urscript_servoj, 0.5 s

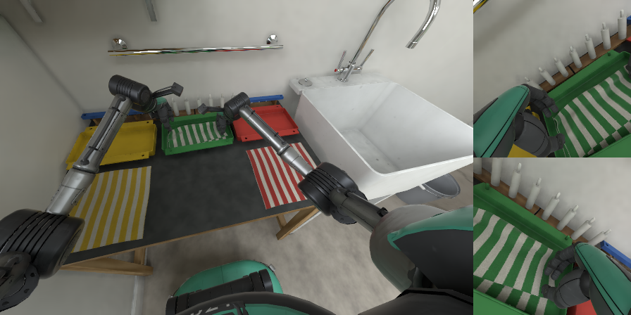R joints 52 14 -35 73 19 -66 31, 672 -101 26, 1 10 -99, 100 0 1, 14, tips 15 32 125, 24 61 125, 6 61 125, -10 40 66, -22 39 59. L joints 56 14 -33 80 20 -77 31, 665 95 100, 1 -9 -100, -100 1 -1, 36, tips 15 -21 124, 24 -73 125, 6 -72 125, -10 -40 66, -21 -39 59. Torso joints 200. Base. Head -14 42. Camera 156 -20 500, 59 -18 -79, -24 -97 4
servoj([0.9049, 0.2429, -0.6104, 1.2689, 0.3356, -1.1567, 0.5471]) # right
rq_move(218) # right
set_thumb([0.015, 0.032, 0.125]) # right
set_index([0.024, 0.061, 0.125]) # right
set_middle([0.006, 0.061, 0.125]) # right
set_ring([-0.010, 0.040, 0.066]) # right
set_little([-0.022, 0.039, 0.059]) # right
servoj([0.9710, 0.2481, -0.5811, 1.4006, 0.3542, -1.3460, 0.5496]) # left
rq_move(159) # left
set_thumb([0.015, -0.021, 0.124]) # left
set_index([0.024, -0.073, 0.125]) # left
set_middle([0.006, -0.072, 0.125]) # left
set_ring([-0.010, -0.040, 0.066]) # left
set_little([-0.021, -0.039, 0.059]) # left
set_torso([0.200])
set_base([0.000, 0.000, 0.0000])
set_head([-0.2451, 0.7326])

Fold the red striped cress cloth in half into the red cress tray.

servoj([0.9386, 0.2607, -0.5842, 1.3747, 0.3585, -1.2854, 0.5502]) # right
rq_move(154) # right
set_thumb([0.015, 0.018, 0.124]) # right
set_index([0.024, 0.075, 0.125]) # right
set_middle([0.006, 0.076, 0.125]) # right
set_ring([-0.010, 0.041, 0.066]) # right
set_little([-0.021, 0.039, 0.059]) # right
servoj([0.9124, 0.2834, -0.5754, 1.5300, 0.3477, -1.4019, 0.5814]) # left
rq_move(42) # left
set_thumb([0.015, 0.001, 0.124]) # left
set_index([0.024, -0.094, 0.125]) # left
set_middle([0.006, -0.094, 0.125]) # left
set_little([-0.021, -0.040, 0.059]) # left
